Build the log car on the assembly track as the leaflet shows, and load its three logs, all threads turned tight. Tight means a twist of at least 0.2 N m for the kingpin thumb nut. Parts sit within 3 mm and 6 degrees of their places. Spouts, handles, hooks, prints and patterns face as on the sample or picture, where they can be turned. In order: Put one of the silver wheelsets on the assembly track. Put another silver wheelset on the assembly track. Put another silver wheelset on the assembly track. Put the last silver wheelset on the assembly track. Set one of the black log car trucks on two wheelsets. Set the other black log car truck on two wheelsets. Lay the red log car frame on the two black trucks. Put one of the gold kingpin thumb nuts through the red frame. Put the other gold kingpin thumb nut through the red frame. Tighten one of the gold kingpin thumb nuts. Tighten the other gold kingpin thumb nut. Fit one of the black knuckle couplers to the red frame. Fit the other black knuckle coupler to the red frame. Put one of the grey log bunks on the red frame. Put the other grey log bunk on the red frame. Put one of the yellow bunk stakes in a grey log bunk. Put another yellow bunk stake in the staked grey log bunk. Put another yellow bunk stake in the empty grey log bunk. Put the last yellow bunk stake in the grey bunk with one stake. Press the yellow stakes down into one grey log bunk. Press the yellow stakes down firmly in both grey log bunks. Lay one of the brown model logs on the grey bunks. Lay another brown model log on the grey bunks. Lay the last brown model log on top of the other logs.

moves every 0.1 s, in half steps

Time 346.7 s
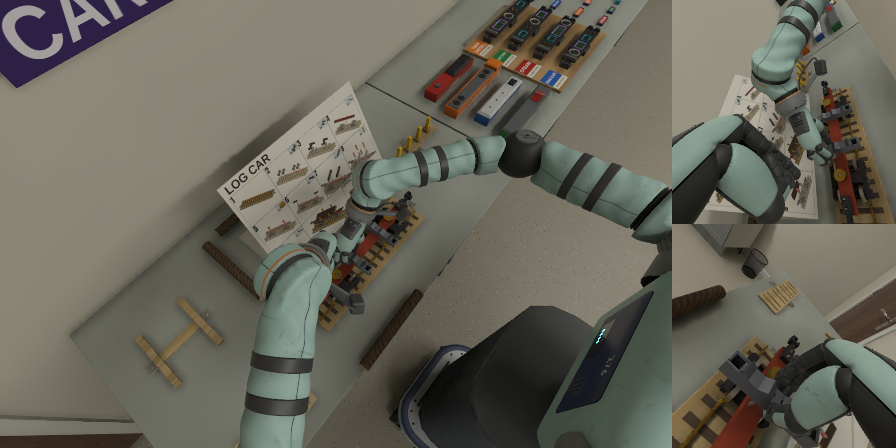C560 R499687338500600500435500424011t512527604i519550605m505550605e584638367 L489644313500600500483500401000t518463567i515460605m505463562e481619220

hold
hold
hold
R506496500
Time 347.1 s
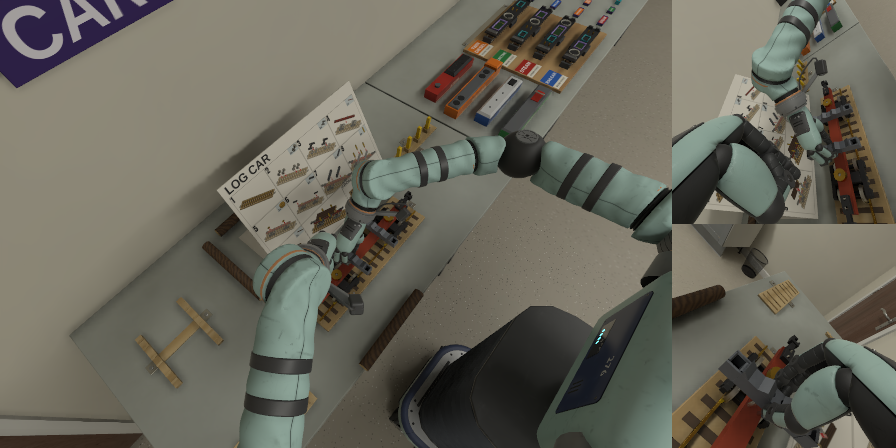C560 R499687338500600500435500424011t512527604i519550605m505550605e584638367 L489644313500600500483500401000t518463567i515460605m505463562e481619220

R507496502
hold
R503496500
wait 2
R501500499
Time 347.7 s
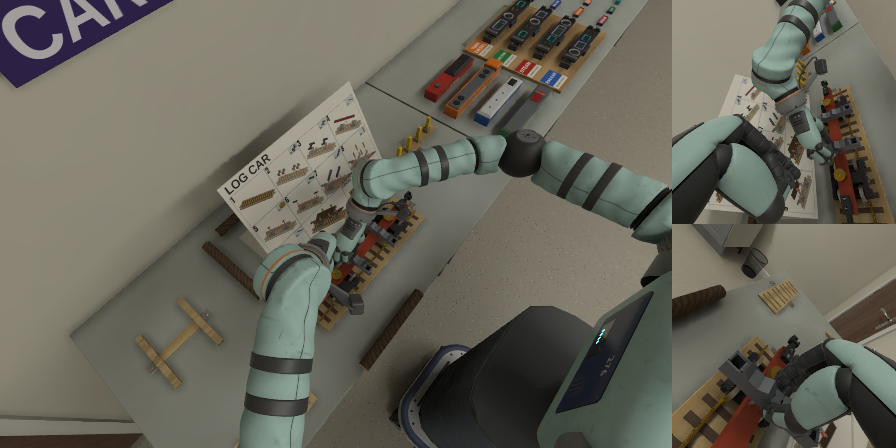C560 R499687338500600500435500424011t512527604i519550605m505550605e585638368 L489644313500600500483500401000t518463567i515460605m505463562e481619220

R501504499500502497500
R503510500
R503512500
R503512500t502519493i499491497
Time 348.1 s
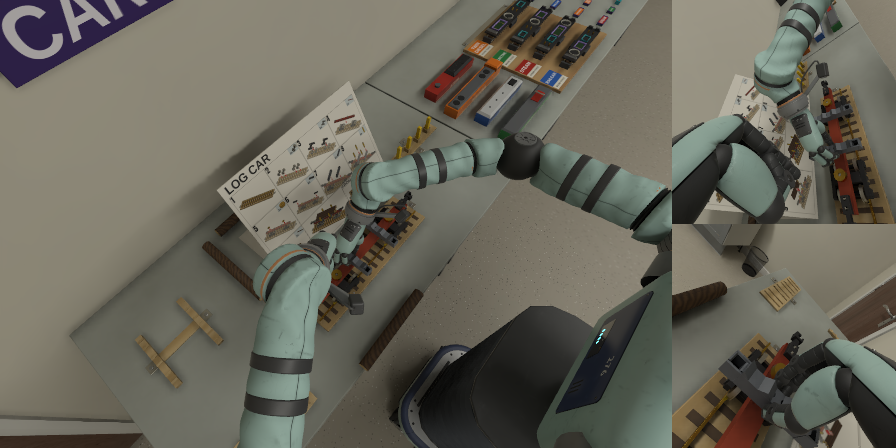C560 R499689338502600500434501425011t512527604i519550605m505550605e584640367 L489644313500600500483500401000t518463567i515460605m505463562e481619220

R504510499
R504504499
hold
hold
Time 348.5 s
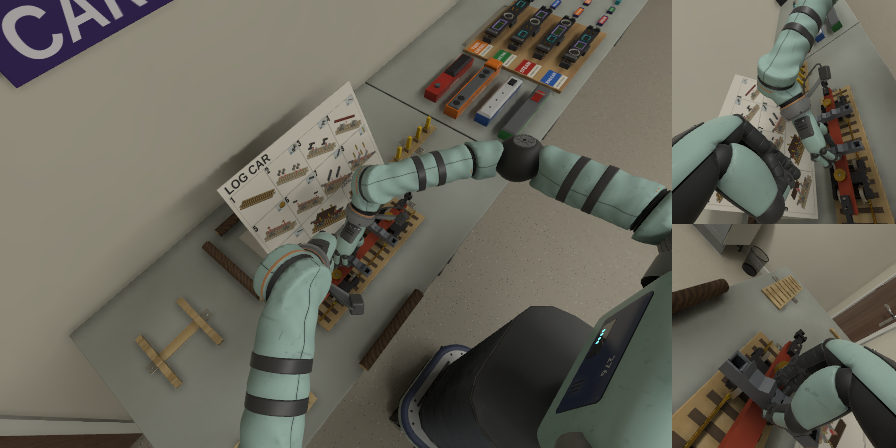C560 R499691338501600500434501425011t512527604i520550606m505550605e584641367 L489644313500600500483500401000t518463567i515460605m505463562e481619220

R503502500t502522491i498489496m499490495
R503506500501502501500t503526488i498487495m499488494
R504508499t503527488i498486495
R503510500m499487494
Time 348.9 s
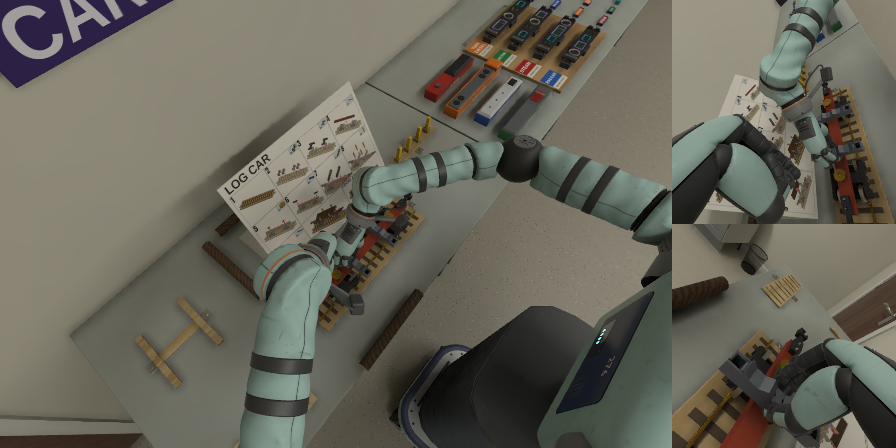C560 R499692338501600500433501425010t512528604i520550606m505550605e584641367 L489644313500600500483500401000t518463567i515460605m505463562e481619220

R503510500
R503510500
hold
hold
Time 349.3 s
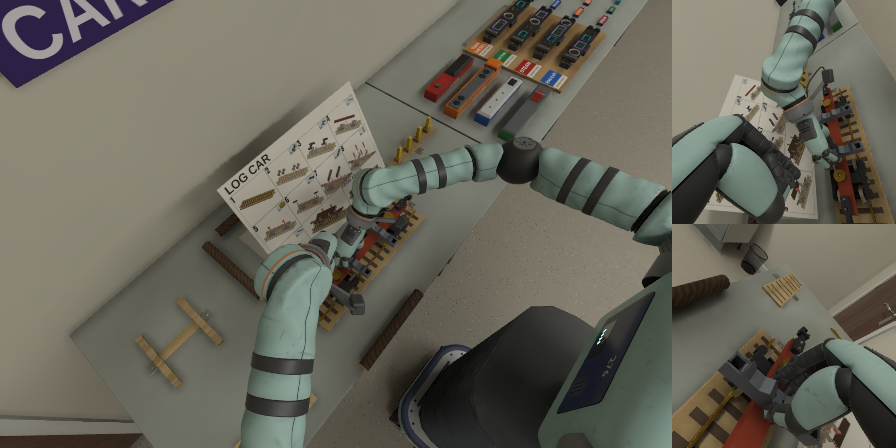C560 R499693338501600500433501425010t512527604i521549606m504550605e584642366 L490644313500600500483500401000t518463567i515460605m505463562e481619220

R504504502
R504500502
hold
R503500500
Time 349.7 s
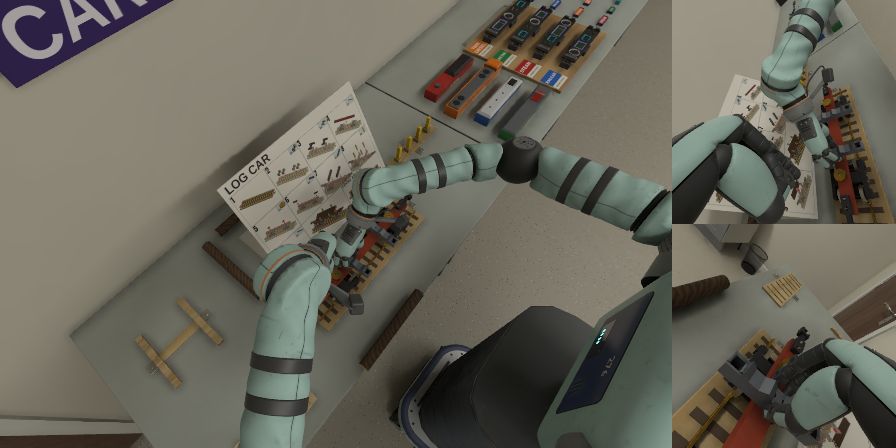C560 R499693338501600500433501425010t512527604i521549606m504550605e584642367 L489644313500600500483500401000t518463567i515460605m505463562e481619220

hold
hold
R503500500500504500500
R503500500500510500500t505527487m500488494
hold
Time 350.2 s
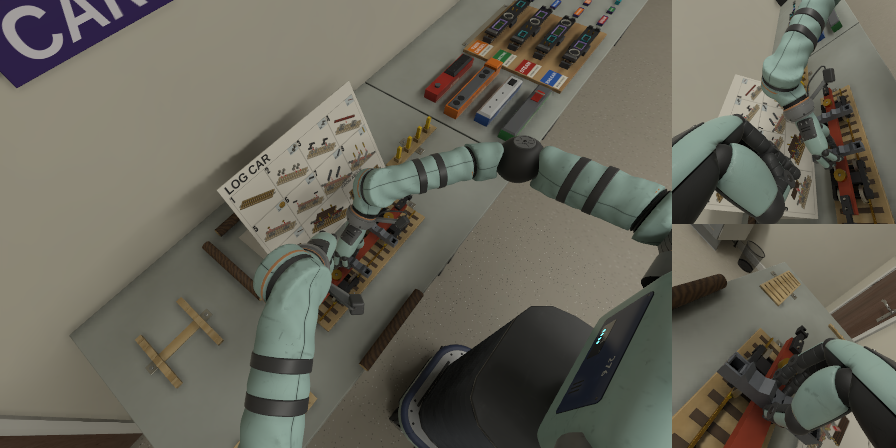C560 R499693338501600500431501428010t511527604i521549606m504550605e585641367 L489644313500600500483500401000t518463567i515460605m505463562e481619220

hold
R503500500500512500500
R503500500500522500500
R504500499500516500500
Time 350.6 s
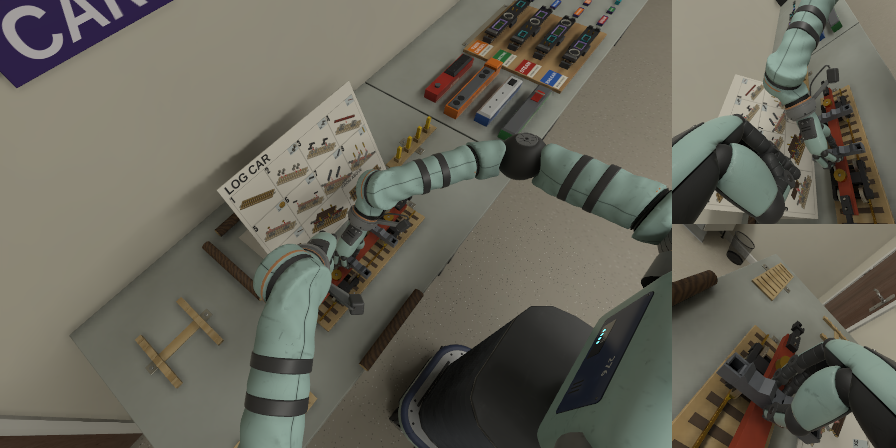C560 R499693338501600500425501434010t511527604i521549606m504551605e586641368 L489644313500600500483500401000t518463567i515460605m505463562e481619220

hold
R503500500
hold
R503500500500498500500
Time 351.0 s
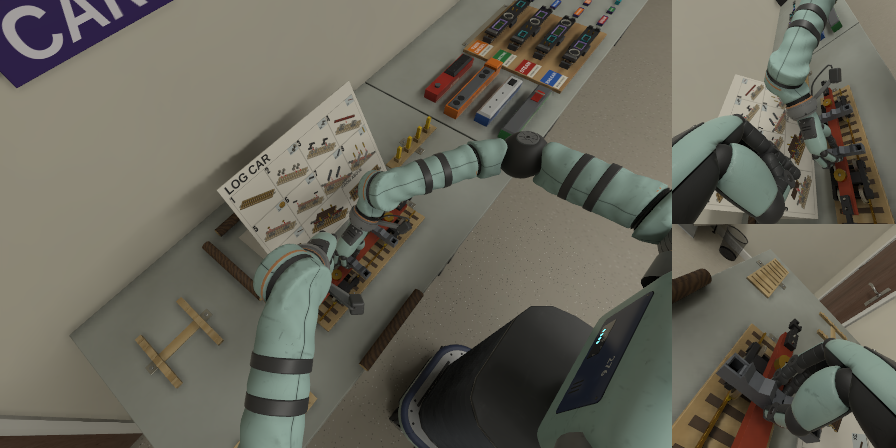C560 R499693338501600500423501436010t511527604i521549606m504551605e586640369 L489644313500600500483500401000t518463567i515460605m505463562e481619220

R503500500500490500500
R503500500500482500500
R503500500500486500500t506527488i496486494
hold
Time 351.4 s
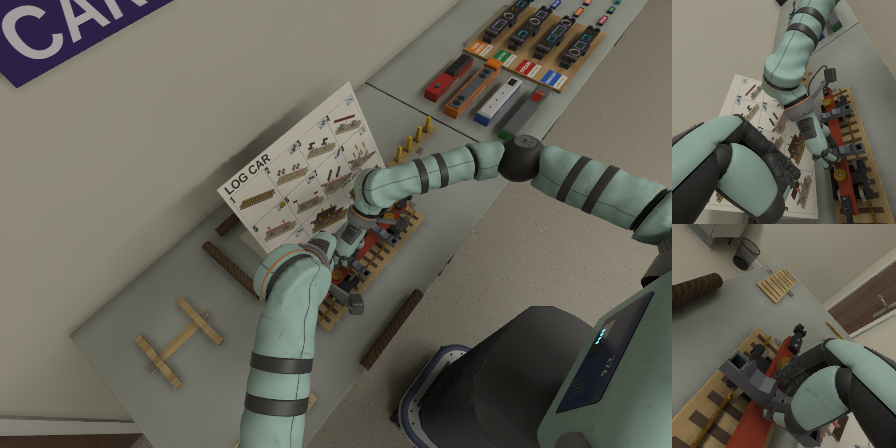C560 R499693338501600500430500429010t512527604i520550606m504550605e585642367 L489644313500600500483500401000t518463567i515460605m505463562e481619220

hold
R504500499500490500500
R503500500500480500500
R503500500
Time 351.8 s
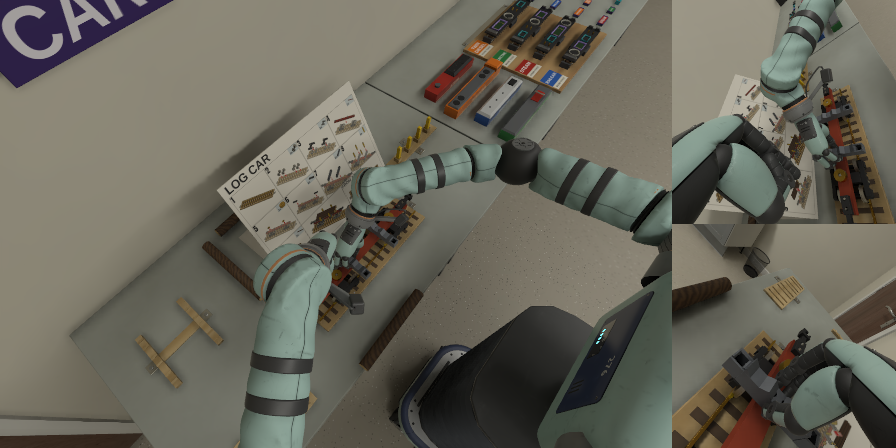C560 R499693338501600499436500423010t513527604i519550606m504549605e584642366 L489644313500600500483500401000t518463567i515460605m505463562e481619220

R503500500501496501500
hold
Rt503527488i499484493m501490495
R503500500500498500500
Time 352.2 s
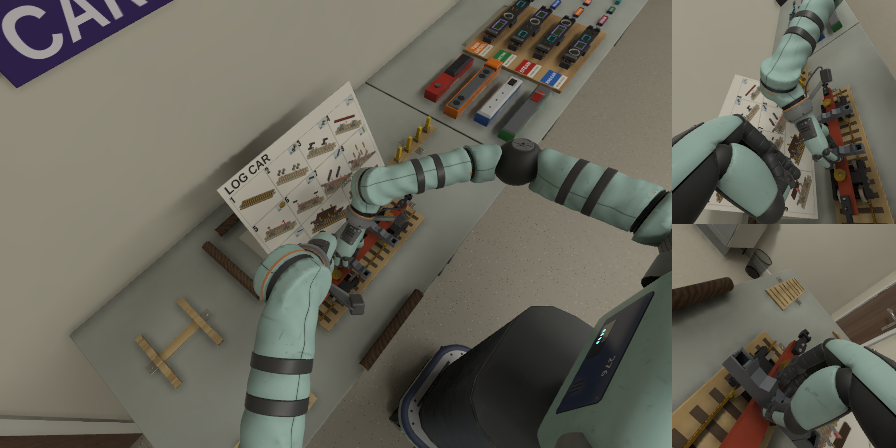C560 R499693338500600500436500423010t513527604i520550606m505549605e584642366 L489644313500600500483500401000t518463567i515460605m505463562e481619220

R504500499500492500500
R506500500500488500500
Ri495486494m499489495
hold
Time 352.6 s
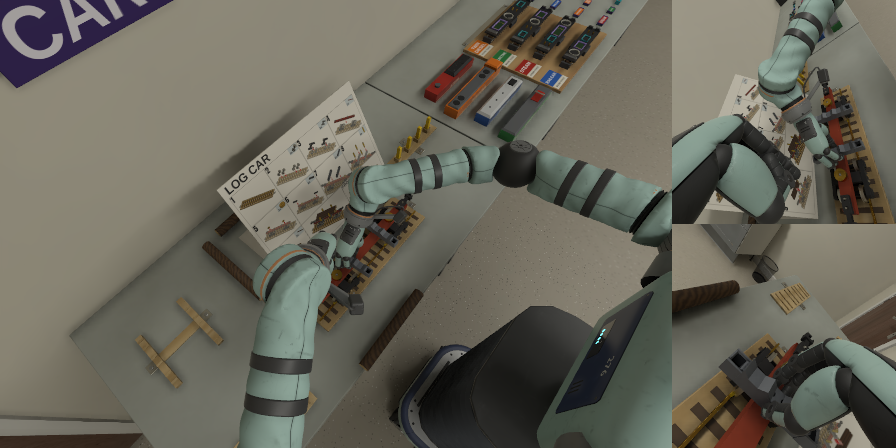C560 R499693338500600500441500419010t513527604i520550605m505550605e583643365 L489644313500600500483500401000t518463567i515460605m505463562e481619220

hold
hold
R504500502501512499500e503492506
R504500502501522499500
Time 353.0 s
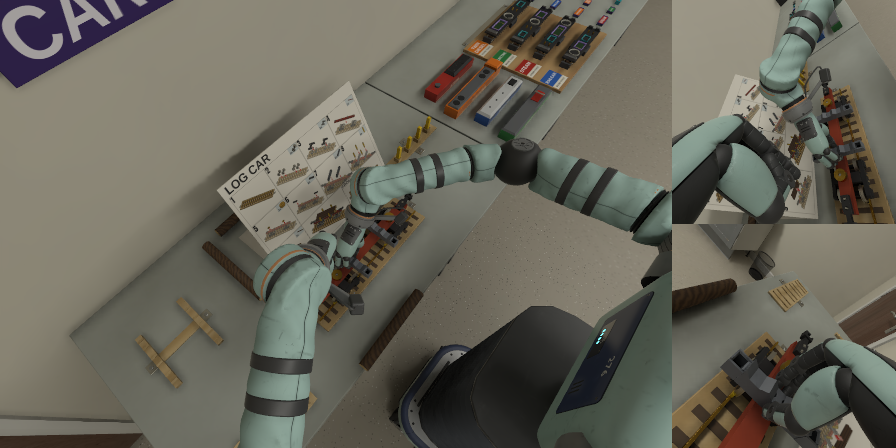C560 R499693338501600500436501423010t512527604i518550605m505550605e584642366 L489644313500600500483500401000t518463567i515460605m505463562e481619220

R506500503500516500500
hold
hold
R501500501
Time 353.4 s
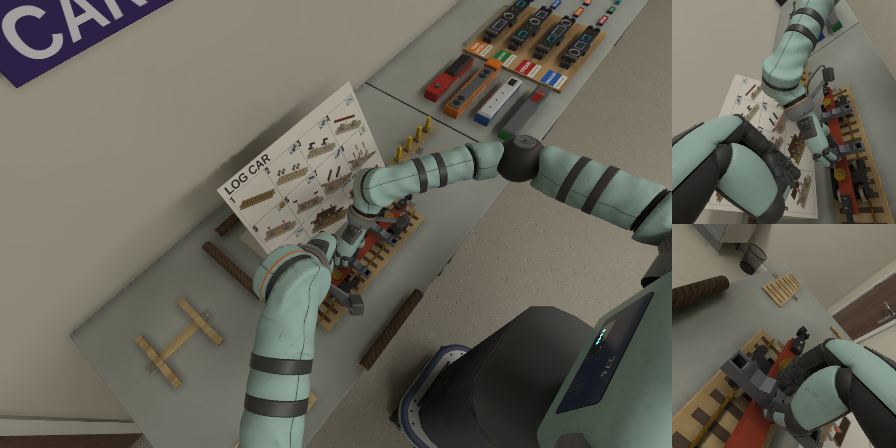C560 R500693338501600500433500426010t512527604i518550605m505550605e585641367 L489644313500600500483500401000t518463567i515460605m505463562e481619220

hold
R503500500
hold
hold
R503498500
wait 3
R503496500t503526488
hold
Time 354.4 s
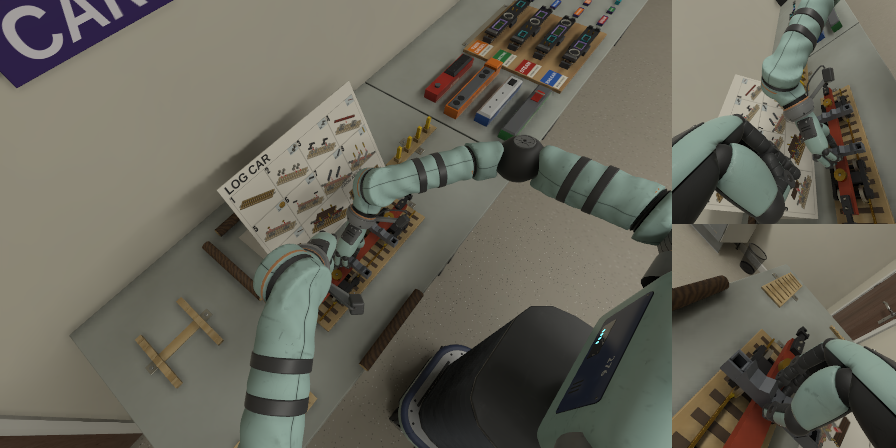C560 R499693338501600500433501426010t512527604i518550605m505550605e585641367 L489644313500600500483500401000t518463567i515460605m505463562e481619220

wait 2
R503498500t502519493i500489496m500492497
Rt500506498i500497499m500498499
R503500500t500499500i499501500m500501500
Rt500499500i499501500m500501500
Rt500499500i499502500m500502500
Rt500498500i500502500m500502500
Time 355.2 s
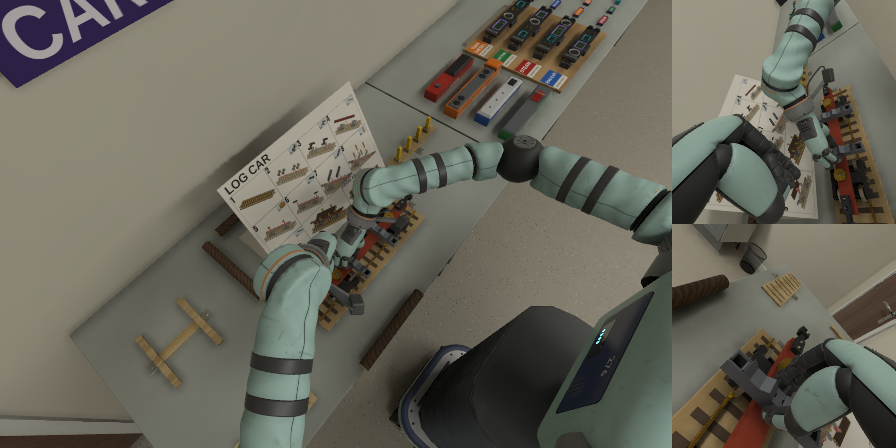C560 R499693338501600500433501426015t512525604i518552606m505552605e585641367 L489644313500600500483500401000t518463567i515460605m505463562e481619220

Rt500494500i500507500m500506500
Ri501506500
Rt501497500
hold
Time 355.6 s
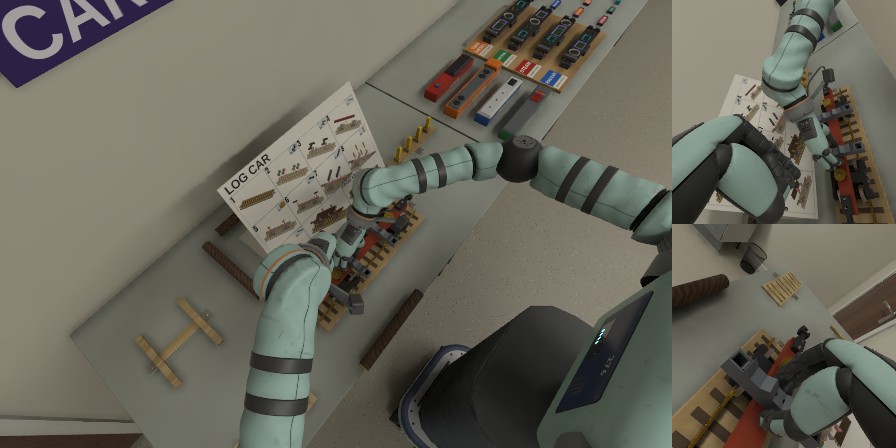C560 R499694338501600500433501426025t512520604i519558606m505558605e585641367 L489644313500600500483500401000t518463567i515460605m505463562e481619220

R504492499i501500500
R503480500
R503466500
R503454500
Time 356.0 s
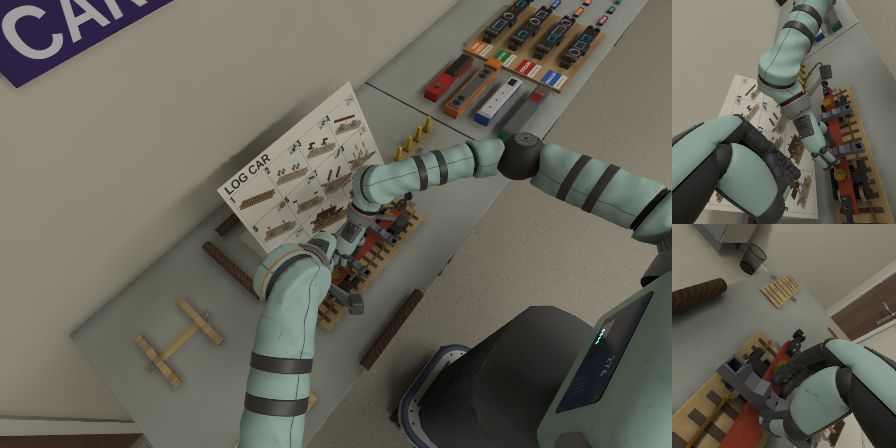C560 R499690338501600500433501426026t513520604i520558606m505558605e585639367 L489644313500600500483500401000t518463567i515460605m505463562e481619220

R503450500
R504456499
R504466499501500501500
R503480500
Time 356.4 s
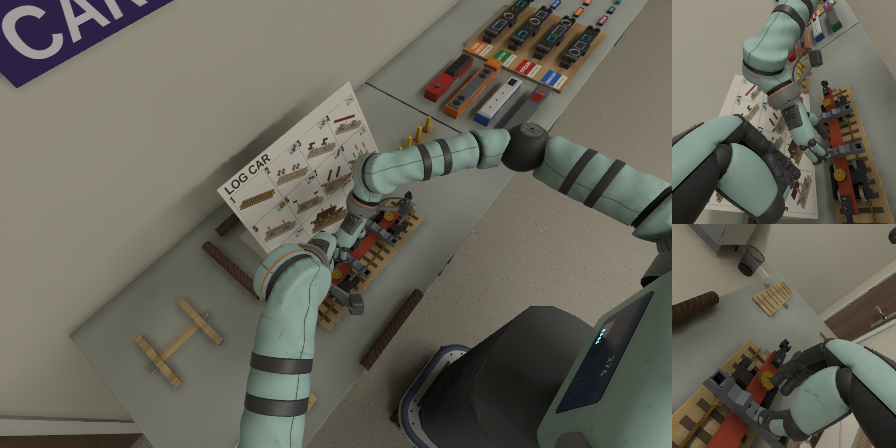C560 R499682338501600500433501426026t513520604i520558606m505558605e585635369 L489644313500600500483500401000t518463567i515460605m505463562e481619220

hold
hold
hold
Rt500496501i500505501m500496498
Rt500487502i498516501m499485487
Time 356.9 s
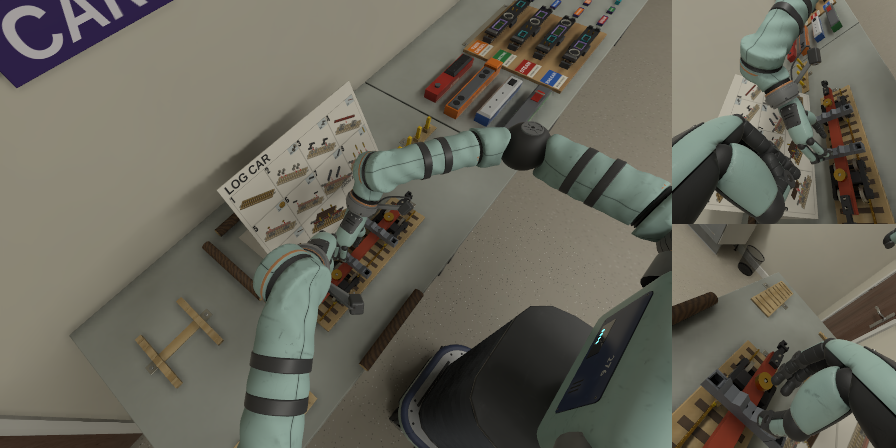C560 R499680338500600501433501426028t513518605i520561606m505556604e585634369 L489644313500600500483500401000t518463567i515460605m505463562e481619220

Rt500477501i497524500m500479471
Rt500475499i494524498m500485467
Rt500481497i495516497m501494472
Ri496507497m501498486
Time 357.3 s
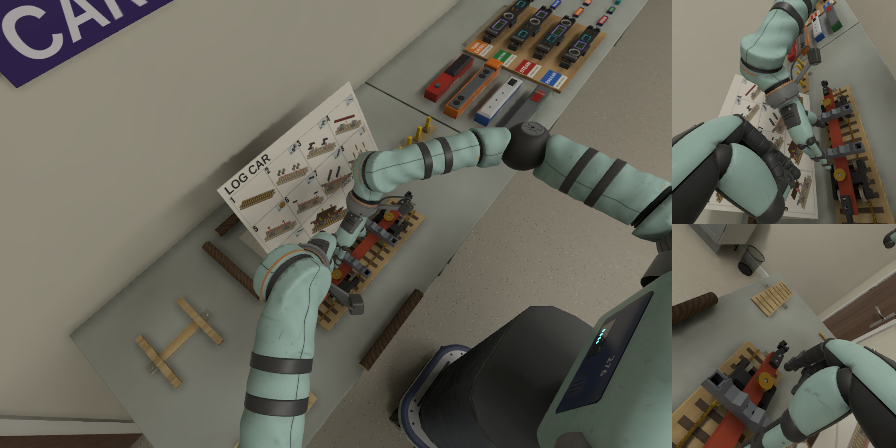C560 R499681338500600501433501426057t513492604i514587605m505537567e585634369 L489644313500600500483500401000t518463567i515460605m505463562e481619220

Ri498503499
Rm500500497
hold
R506498503500502500500t500503501i499492502 L504500502
R513498518500508500500t500508501i499488501 L512508513503504500500
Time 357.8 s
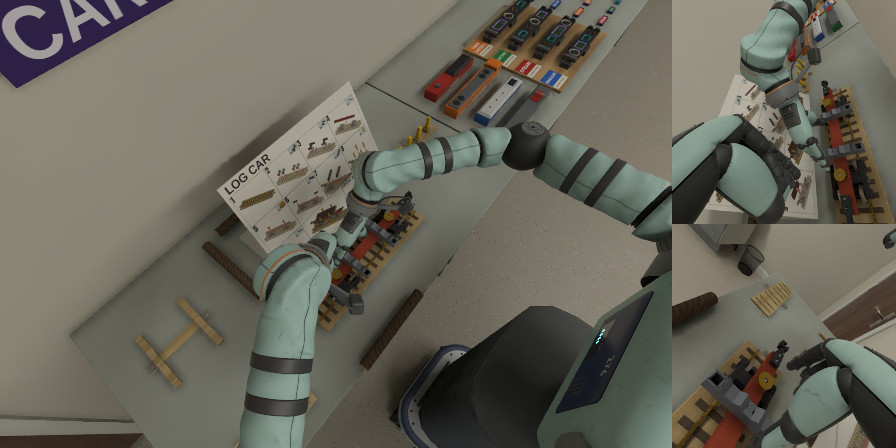C560 R499681338501600501432501426060t512490603i513588604m505537563e585634369 L489644313500600500483500401000t518463567i515460605m505463562e481619220

R524498538500514500500t500511501i500489501 L520518528503510500500
R535500560500522500500t500512500i500489500 L529528544504516499500
R543500577500528500500t500511500i500488500 L538538557507520499500
R550502587500532500500t500511500i500488500e565490541 L542546564508522500500
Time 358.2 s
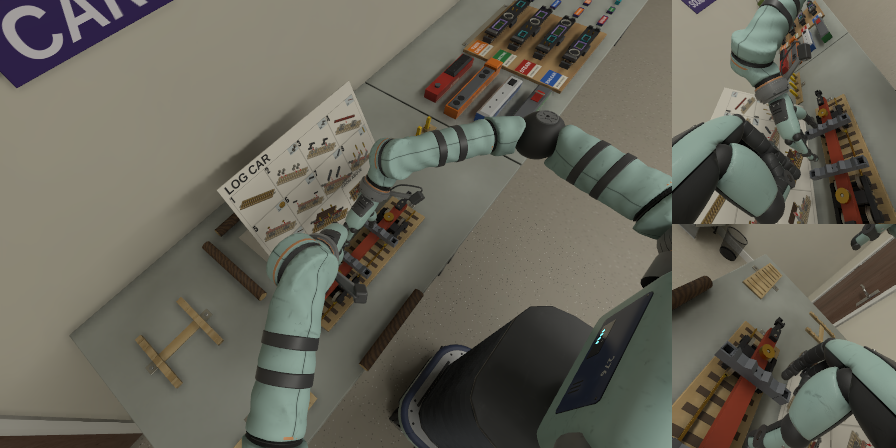C560 R506681351501600501421501438038t513504604i512572605m505537563e595634376 L495651322501600504472504404000t518463567i515460605m505463562e481625229

R551502589500534500500t500513500i500488500e566488537 L544548569508524500500
R551500589500534500500t500511500e564490531 L546548569508524500500
R550500590500534500500t500510500i500495500 L545550567509524498500
R550500590500536500500t500499500i500496500 L542550567509524498500
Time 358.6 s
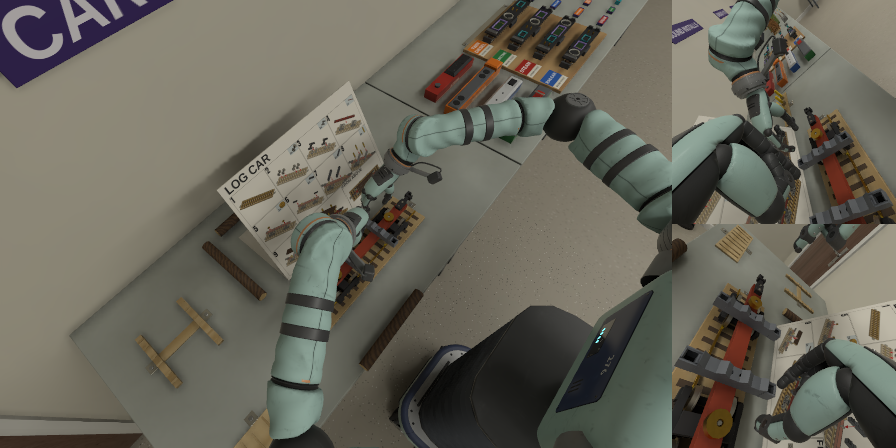C560 R517682371500600500408501461019t512517605i513561605m505537563e610631384 L504663338503600509455509411000t518463567i515460605m505463562e484636243

R550502590500536500500t501509498i502486497m500500498 L542548567509524498500
R551502589500534500500t500503500i500498500m501500500 L542548564509524498500
R550500587500534500500t501508499i501494499m500500499 L540544561509522498500
R548500589500534500500t501515496i501489496m500500498 L530538548507516499500
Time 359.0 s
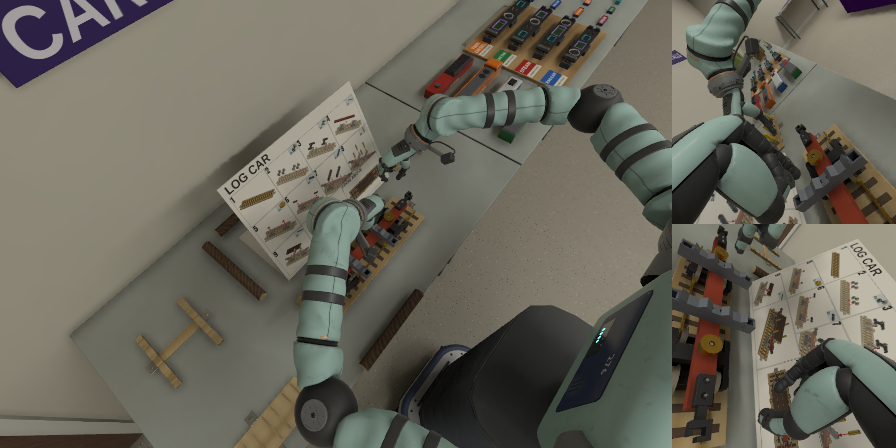C560 R528683391500600500401500487011t513522604i513554605m506537562e623630387 L513674353508599513440515422000t518463567i515460605m505463562e491645258

R550502590501534499500t499499500i499504500m500500501e537490505 L521534532506512500500
R550502587501534499500t499495501e532490503 L511532515
R548498586501536499500i499510503e524494503 L503528500
R548500586500536500500e518498502 L500514494
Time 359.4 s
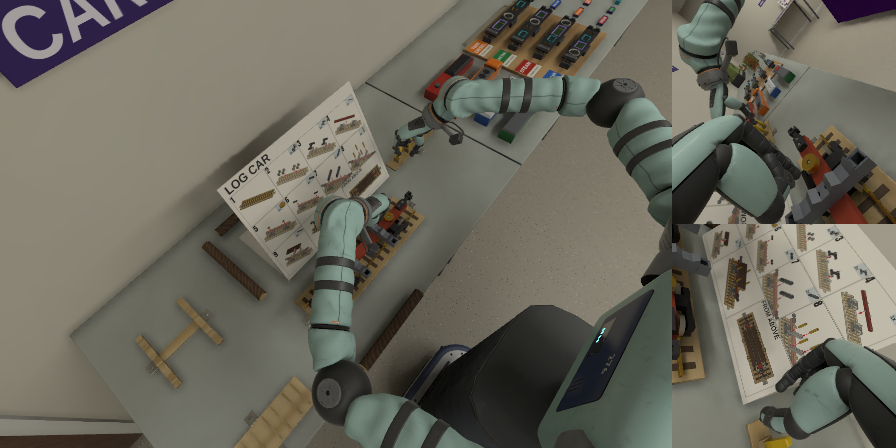C560 R539684412501600499401501514012t512522604i513557605m506537563e631628388 L516682358508598515436517425000t518463567i515460605m505463562e496650263

R547500587501534501500 L499500496
R547502587503534500500
R548502589501534499500
R550500587501536499500
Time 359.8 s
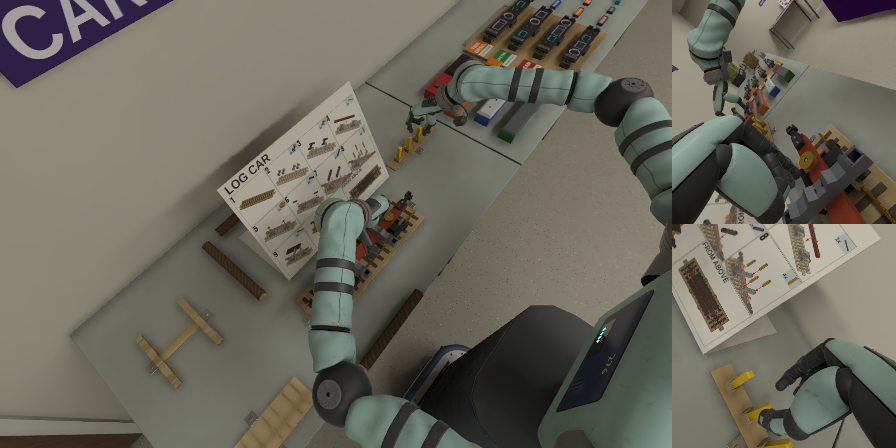C560 R549685432500600499408501539014t512521604i513558606m506537563e634628389 L516682358508598515436517425000t518463567i515460605m505463562e496650263

R548500586501536499500
R544500581501532499500
R538498571501528501500
R529498552503522500500
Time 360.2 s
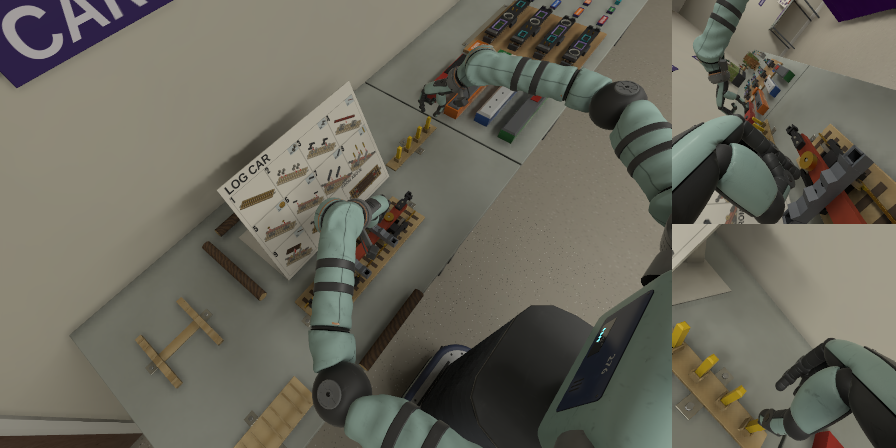C560 R559686450500600499420501560014t512521604i513558606m506537563e632630388 L516682358508598515436517425000t518463567i515460605m505463562e496650263

R520498533501514499500
R509498513
R503496500503502500500
hold
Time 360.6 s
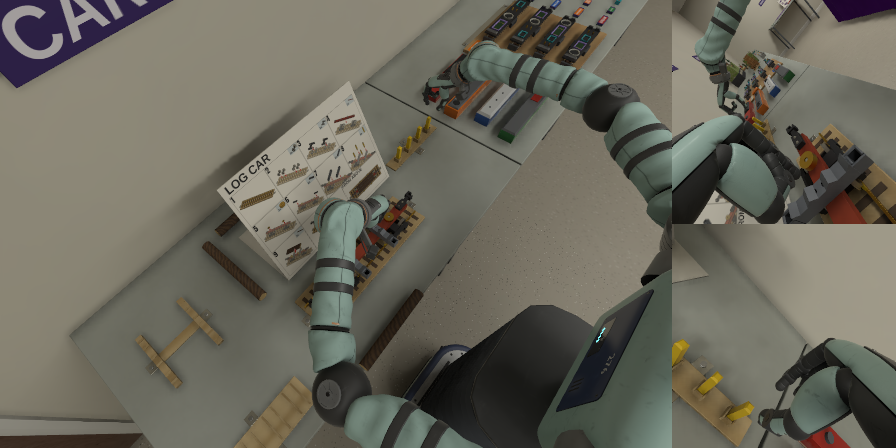C560 R562686456500600500425501566014t512521604i513558606m506537563e630631388 L516682358508598515436517425000t518463567i515460605m505463562e496650263

hold
R500496494500500500500
hold
R499496493
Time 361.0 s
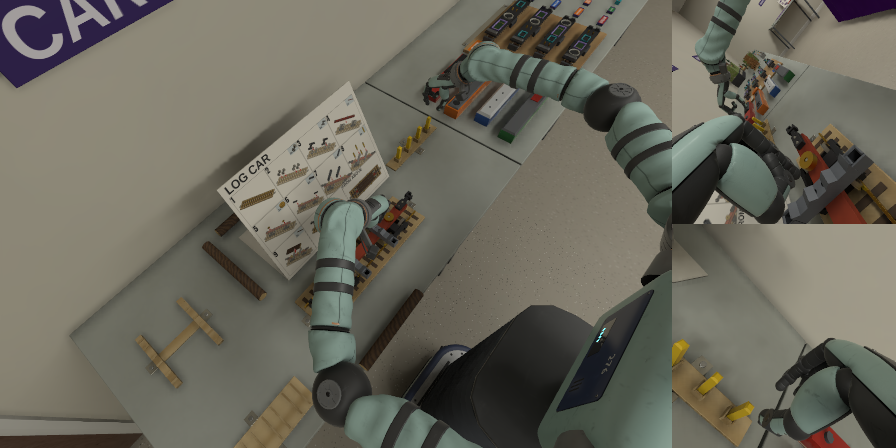C560 R562686455500600500425500566014t512521604i513558606m506537563e630631388 L516682358508598515436517425000t518463567i515460605m505463562e496650263

R498494491
hold
hold
R499498496 L500500497
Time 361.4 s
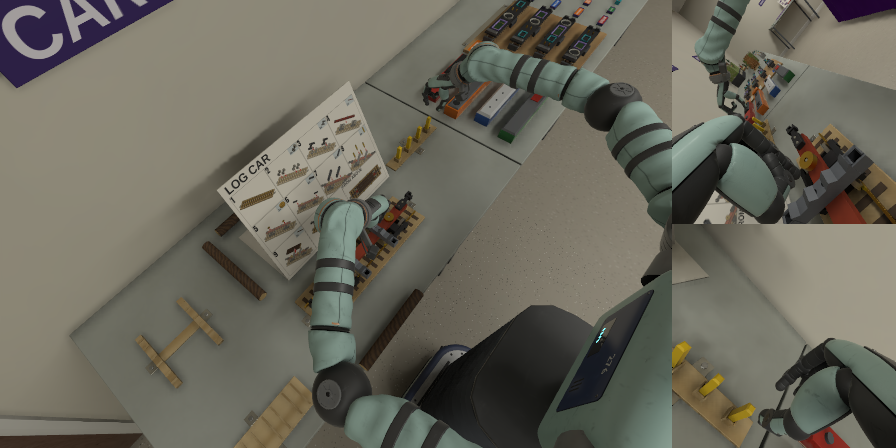C560 R561686455500600500425500566014t512521604i513558606m506537563e630631388 L516682358508598515436517425000t518463567i515460605m505463562e496650263

R500512497 L500512497
R501528499 L500524497
R501542499 L500526497
R500546497t500503500i500497500 L502522496
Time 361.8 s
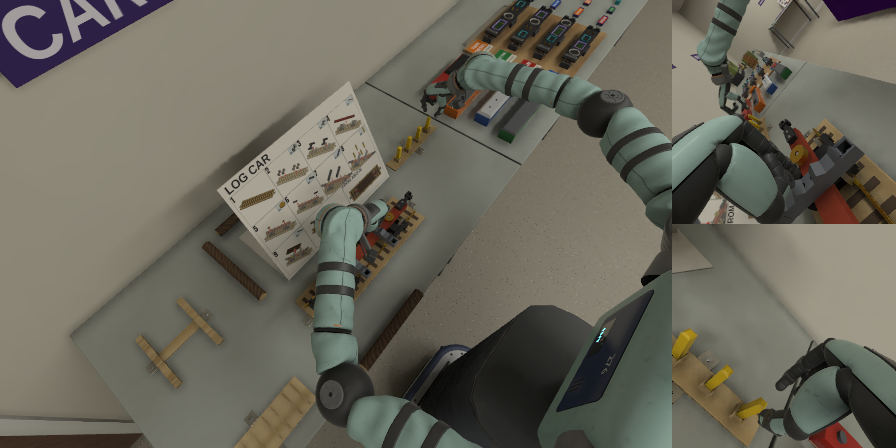C560 R561694455500600500425501566014t512521604i513558606m506537563e628634388 L516688358508598515436517425000t518463567i515460605m505463562e497653263

R502540496t500504500i500495499m500500499 L500518494
R500526494t500502500i500497500m499500500 L500514494
R502510496t500504500i500495500 L502512496
Rt500504500i500496500 L502514496
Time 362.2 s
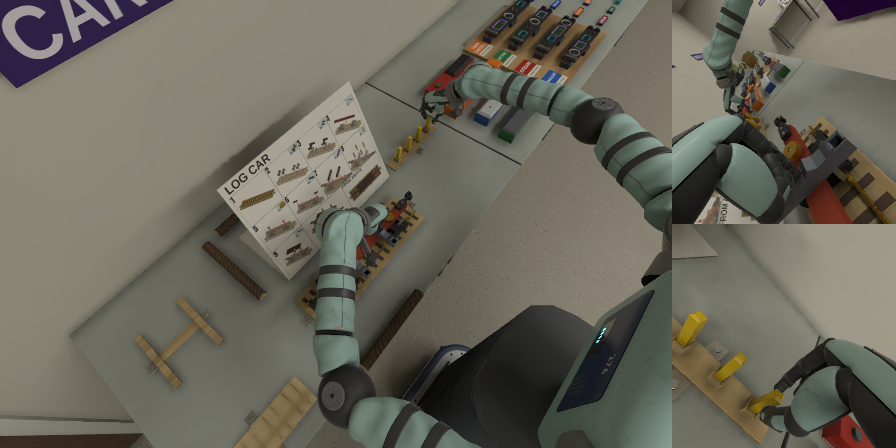C560 R562699455500600500425500566007t513525604i513553606m505537562e627638387 L516690358508598516436518425000t518463567i515461604m505463562e497655262

Ri500494500
Rt500504500i500494500 L500514497i499499500
R499498499t500504500i501495500
Rt500502500i500497500e492496500 Li499498501
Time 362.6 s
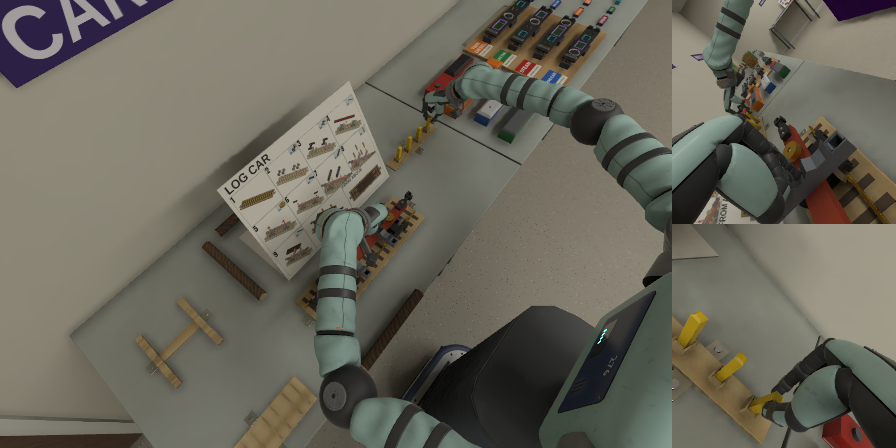C560 R562699455500600500425500566002t513528605i513548606m505537562e626639387 L516690358509598516436518425000t518463567i515462604m505463562e498655263

Rt500504499i501494498m501500499 Li500499500
Rt501509497i502489496m501500497
R500494497t501513495i502486494 Li499497501
R500480497i502488495m500500497 Li499498501
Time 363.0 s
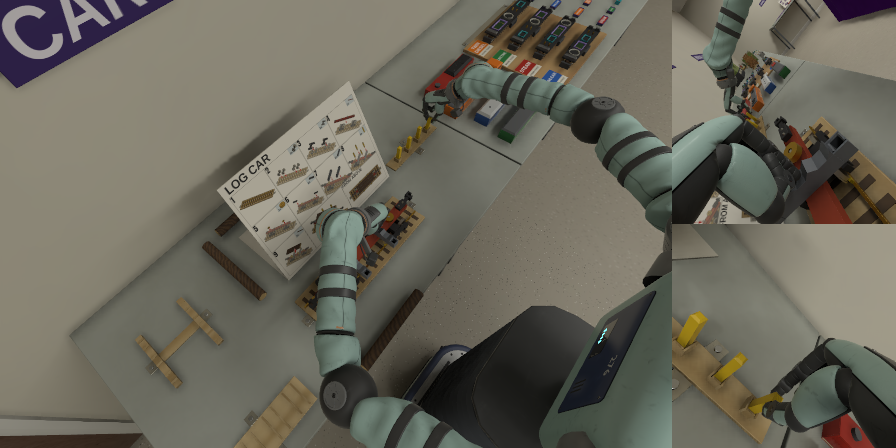C560 R562699455500600500425500566000t513529604i514546605m506537560e626638387 L516690358509598516436518425000t518463567i515462604m505463562e498655263

R497464494500498500500t501514495i502487495m500500497
R494464478500492500500 Li499497501
R492472461500486500500t502513496m500500497 Li499496501
R487478436499476501500
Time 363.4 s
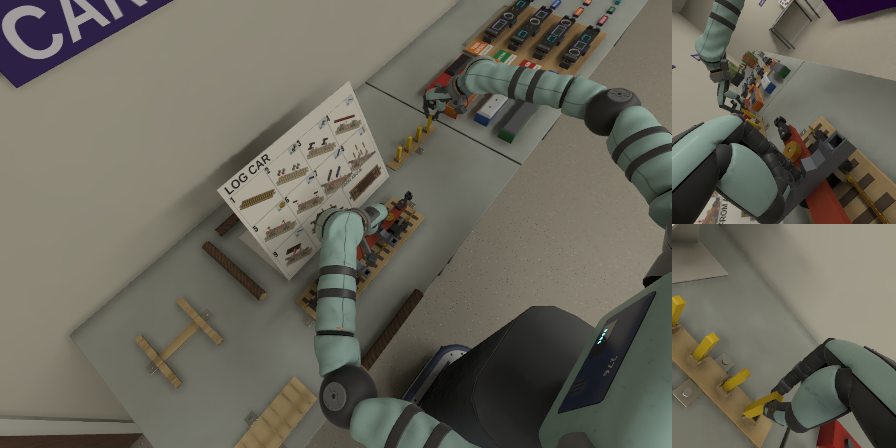C560 R560693449500600500420500559000t512529604i513547606m506537557e631633388 L516690358509598516436518425000t518463567i515461604m505463562e498655263

R483476416499466501500 Li499496501
R479474403500460500500m500500498
R478474396500458500500e528476501
R477472394499458499500e521478500
